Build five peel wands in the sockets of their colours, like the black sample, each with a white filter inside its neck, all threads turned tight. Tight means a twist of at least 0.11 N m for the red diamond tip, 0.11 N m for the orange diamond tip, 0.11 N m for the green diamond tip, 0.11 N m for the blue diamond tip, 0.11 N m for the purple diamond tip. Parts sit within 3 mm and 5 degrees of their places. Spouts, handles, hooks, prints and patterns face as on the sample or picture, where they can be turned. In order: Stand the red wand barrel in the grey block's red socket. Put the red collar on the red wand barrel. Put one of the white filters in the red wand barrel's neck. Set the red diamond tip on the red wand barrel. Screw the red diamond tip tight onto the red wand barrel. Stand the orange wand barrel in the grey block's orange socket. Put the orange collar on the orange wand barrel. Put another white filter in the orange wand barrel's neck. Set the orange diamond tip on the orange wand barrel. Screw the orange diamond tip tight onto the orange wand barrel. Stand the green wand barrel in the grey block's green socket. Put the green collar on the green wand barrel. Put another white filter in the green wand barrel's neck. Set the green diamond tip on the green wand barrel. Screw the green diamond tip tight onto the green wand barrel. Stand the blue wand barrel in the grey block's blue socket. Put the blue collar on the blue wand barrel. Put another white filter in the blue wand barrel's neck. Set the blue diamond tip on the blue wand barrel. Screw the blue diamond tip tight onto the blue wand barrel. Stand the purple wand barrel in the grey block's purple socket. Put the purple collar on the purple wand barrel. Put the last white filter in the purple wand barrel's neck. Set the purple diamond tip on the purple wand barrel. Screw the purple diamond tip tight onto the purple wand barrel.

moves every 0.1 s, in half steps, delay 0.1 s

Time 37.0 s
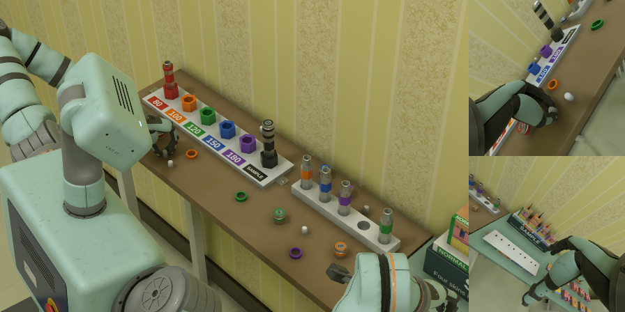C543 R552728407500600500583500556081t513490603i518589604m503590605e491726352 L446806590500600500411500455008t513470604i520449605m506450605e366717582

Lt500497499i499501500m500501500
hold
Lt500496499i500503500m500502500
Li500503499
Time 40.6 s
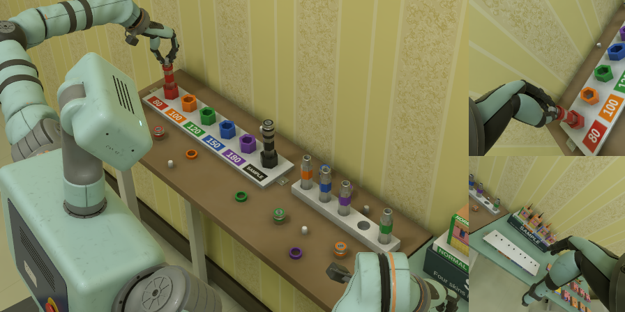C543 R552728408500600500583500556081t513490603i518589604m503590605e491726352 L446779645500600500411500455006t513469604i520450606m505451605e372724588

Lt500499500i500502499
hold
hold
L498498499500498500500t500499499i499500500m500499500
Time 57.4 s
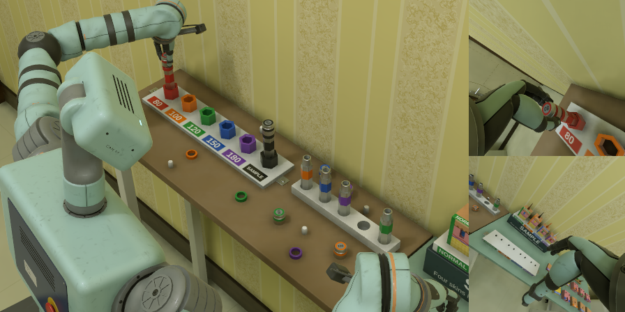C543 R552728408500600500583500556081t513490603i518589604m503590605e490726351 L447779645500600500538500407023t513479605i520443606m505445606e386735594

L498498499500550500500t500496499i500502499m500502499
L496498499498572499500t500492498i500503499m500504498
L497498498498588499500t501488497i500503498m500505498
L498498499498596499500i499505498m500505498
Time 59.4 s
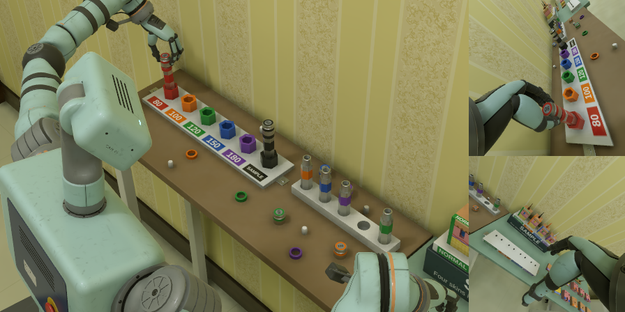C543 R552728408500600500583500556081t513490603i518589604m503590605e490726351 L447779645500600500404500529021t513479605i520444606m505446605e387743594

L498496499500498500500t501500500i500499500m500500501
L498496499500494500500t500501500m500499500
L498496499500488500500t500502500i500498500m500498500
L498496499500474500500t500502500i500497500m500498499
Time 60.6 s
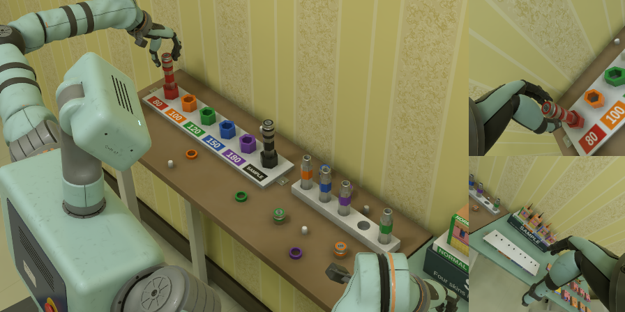C543 R552728407500600500583500556081t513490603i518589604m503590605e490726351 L447779645499600500426499432032t513483605i520438605m505438605e370725587

L499496502501406498500
L497496500501406498500
L497496500502406501500
L498496499502416501500
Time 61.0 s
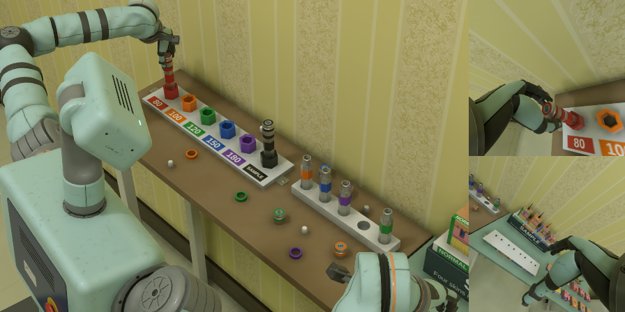C543 R552728408500600500583500556081t513490603i518589604m503590605e490726352 L447779645500600499479499402032t513483605i520438605m505438605e375730590

L501496498502436501500
L500498497500458503500
hold
hold
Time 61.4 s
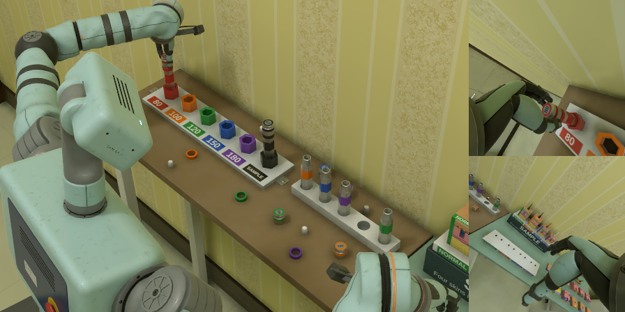C543 R552728408500600500583500556081t513490603i518589604m503590605e490726351 L447779645500600500536500407032t513483605i520438605m505438605e385735594

hold
hold
L498498499500502500500t500494500i500505500m500506500
L498498499498504499500i500511500m500511500
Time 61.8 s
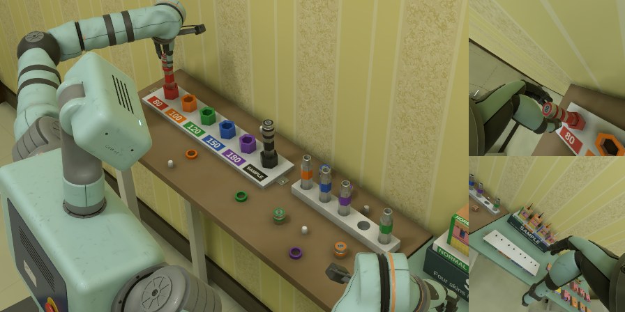C543 R552728408500600500583500556081t513490603i518589604m503590605e490726351 L447779645500600500537500407032t513483605i520438605m505438605e386735594

L498496499498508499500t500494500m500505500
L498496499500516500500t500495500i500505500m500505500
L498496499500532500500t500495499i499500499m500501499
L497498500500550500500t501491498i499502499m500503499
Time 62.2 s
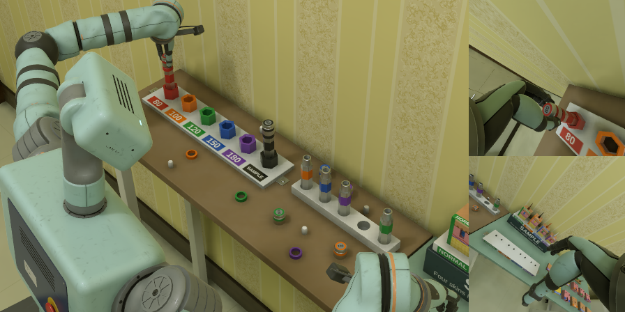C543 R552728408500600500583500556081t513490603i518589604m503590605e490726351 L447779645500600500531500405022t513480605i521445606m505445606e384735593

L497498500501572498500t501487496i499505498m500504498
L497496498500588497500
L497496498498596499500i499507498m500506498
L498496499500600500500
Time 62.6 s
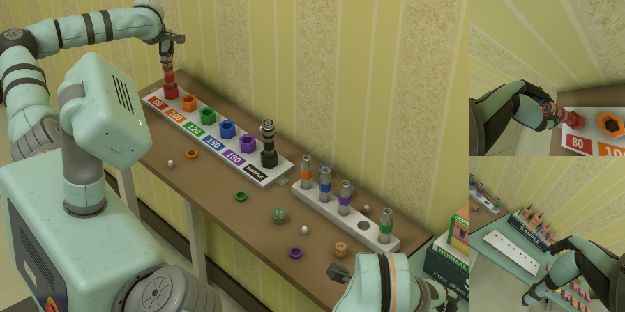C543 R552728408500600500583500556081t513490603i518589604m503590605e490726351 L447779645500600499480499402020t513477604i520444605m505445605e374729590

L500496500501598498500
L500496500500598497500
L497496500498598499500
L498496499498598499500
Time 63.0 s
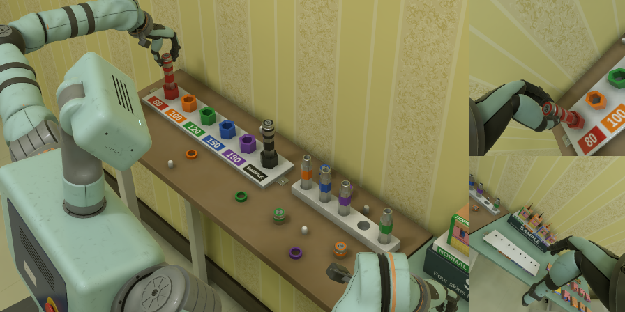C543 R552728408500600500583500556081t513490603i518589604m503590605e490726351 L447779645499600500419499441020t513478604i520444605m505446605e371727588

L498496499501598498500
L500496497501596498500
L501496496500580500500
L501496496502558501500
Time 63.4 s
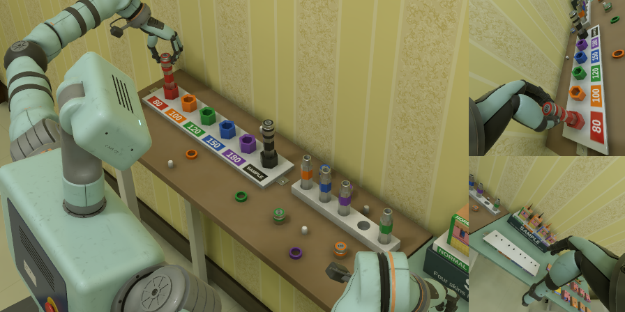C543 R552728408500600500583500556081t513490603i518589604m503590605e490726351 L447779646500600500401500510020t513478604i520444605m505446605e381741593

L498496496502530501500
hold
hold
Lt499489497
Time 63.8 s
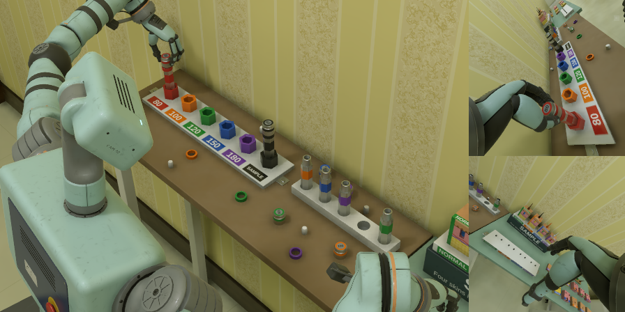C543 R552728408500600500583500556081t513490603i518589604m503590605e490726351 L447779645500600500407501537020t513478604i520444605m505446605e390744595

hold
L498496499500502500500
L498496499500500500500t500494499i500503499m500503499
L498496499500496500500t501500500i500499500m500501500
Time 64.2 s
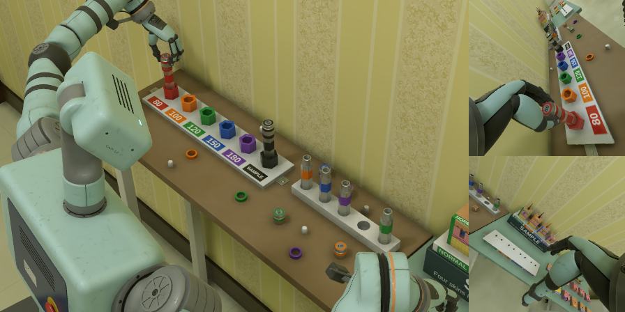C543 R552728408500600500583500556081t513490603i518589604m503590605e490726351 L447779645500600500407500537020t513478604i520444605m505446605e390744595

L498496499500492500500t501501500m500499500
L498496499500490500500t500501500i500498500m500498500
L500496497500476500500t500502500i500498500m500497500
L500496497500454500500t500502500i500497500m500497500e447478490
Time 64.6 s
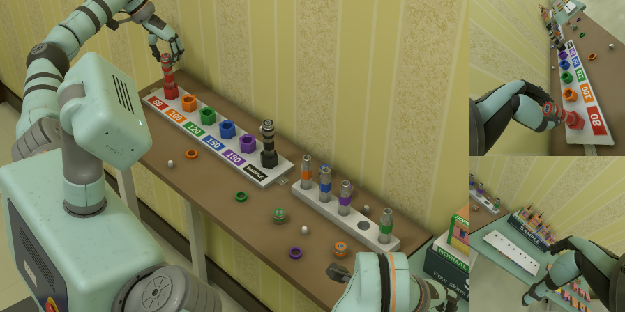C543 R552728408500600500583500556081t513490603i518589604m503590605e490726351 L447779645500600500405500532023t513480605i520443605m505444606e389743594

L497496498500432500500t500504500i500496500m500496500
L497496498500416500500t500502500m500496500
L498496499500406500500
L500498497500402500500
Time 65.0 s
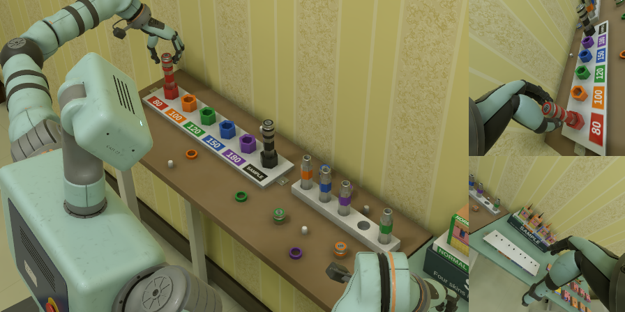C543 R552728408500600500583500556081t513490603i518589604m503590605e491726352 L447779646499600499401499485030t513483605i520439605m505440606e375736591

L500498497501404498500
L500496497501404498500
L498496499500402500500
L499496502500402500500
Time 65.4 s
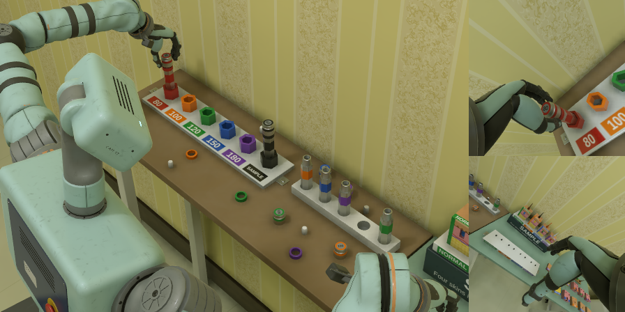C543 R552728407500600500583500556081t513490603i518589604m503590605e491726352 L447779645499600499436499423031t513483604i520438605m505438606e371725587

L499496502503402500500
L497496500502402501500
L498496499502412501500
L500496497502432501500
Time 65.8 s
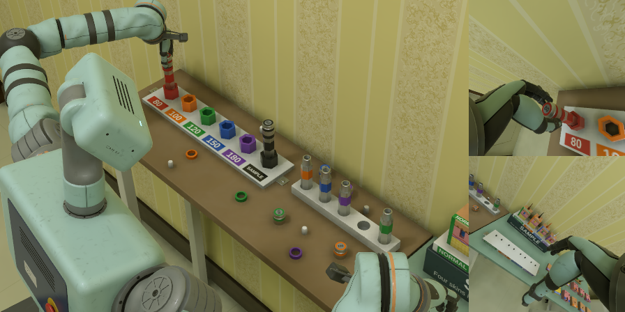C543 R552728408500600500583500556081t513490603i518589604m503590605e491726352 L447779645501600499505499400031t513483604i520438605m505438606e379732592

L500496497502458501500
L498498499499480502500
hold
hold
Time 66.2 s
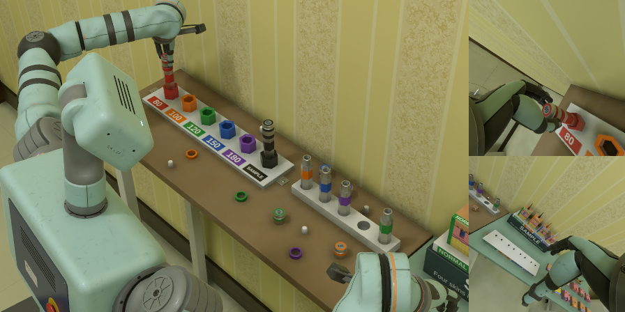C543 R552728408500600500583500556081t513490603i518589604m503590605e490726352 L447779645500600500539500408031t513483604i520438605m505438606e386735594

hold
L498498499500504500500t500494500i500506500m500506500
L498498499500506500500i500511500
L498496499500508500500i500505500m500506500
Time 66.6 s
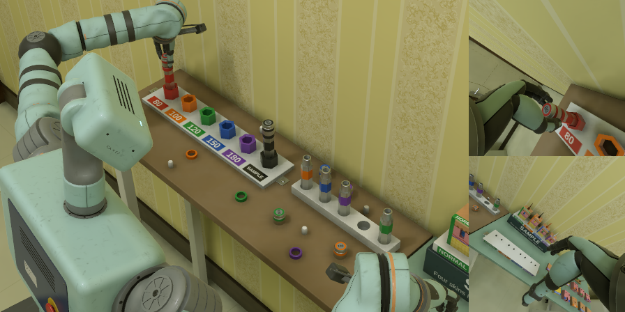C543 R552728408500600500583500556081t513490603i518589604m503590605e490726352 L447779645500600500538500408030t513482605i520439605m505439606e386736594

L498496499500516500500i499506500m500506500
L497498498500532500500t500496499i499502499m500502499
L497496498500550500500t500492498i499504499m500503498
L497498498498570499500t500490498
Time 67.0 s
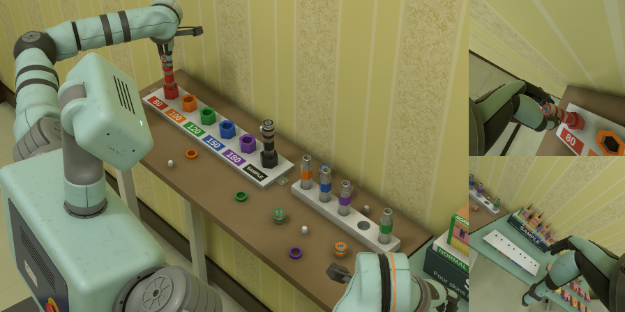C543 R552728408500600500583500556081t513490603i518589604m503590605e491726352 L447779645500600500529500404022t513480605i520445606m505445606e383734593

L498498499500588497500t500490498i499504499
L498496499500596497500t500490498i499505499m500504499
L498496499500598500500t500489497i499506498
L497498500500598500500m500505498
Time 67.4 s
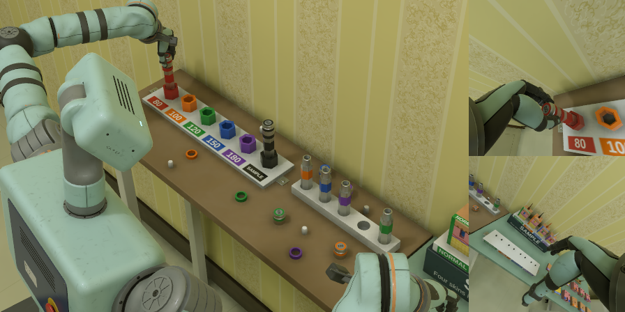C543 R552728407500600500583500556081t513490603i518589604m503590605e490726352 L447779645500600499464499407020t514478605i520445606m505444605e373728589

L497496500500598497500
L499496502500596497500
L499496502500596497500
L498496499500598497500
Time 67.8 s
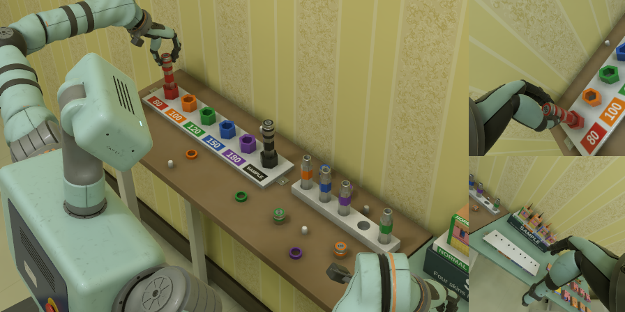C543 R552728408500600500583500556081t513490603i518589604m503590605e491726352 L447779645499600500411499454020t514478604i520445605m505444605e371729588

L498496499501596498500
L500496497500578500500
L501496496500556500500
L501496496502530501500
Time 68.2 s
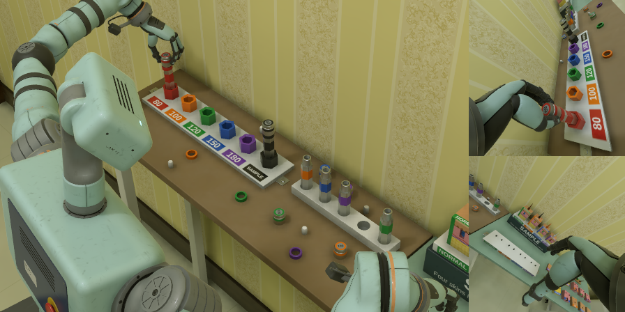C543 R552728408500600500583500556081t513490603i518589604m503590605e491726352 L447779646501600500401501514020t514478604i520445605m505444605e384742593

L498496496500510503500
L497496498499502502500
hold
hold
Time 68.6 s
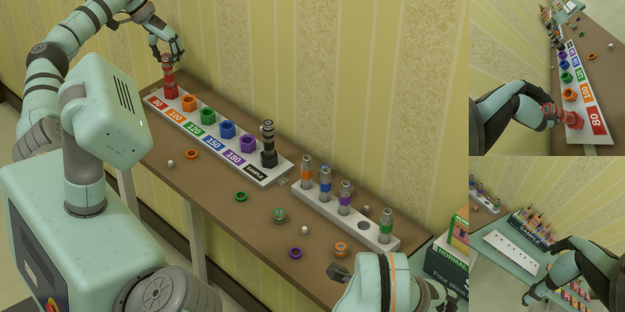C543 R552728408500600500583500556081t513490603i518589604m503590605e490726352 L447779645500600500406500533020t513478604i520445605m505444605e389743595

L497496498500498500500t499492498i500504499m500503499
L498496496500494500500t500497500i500501500m500501500
L498496496500490500500t500501500i500499500m500499500
L497496498500484500500t500501500m500499500
